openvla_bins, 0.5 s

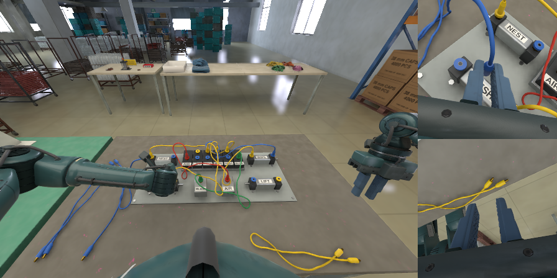R 460 160 415, -10 94 34, 96 18 -21, 24. L -212 135 564, -44 9 89, 83 -35 44, 11. Base. Head -2 39. Camera 585, 0 -78 -63

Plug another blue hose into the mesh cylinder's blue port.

128 128 128 128 128 128 56 99 138 132 126 129 127 0 128 128 128 128 128
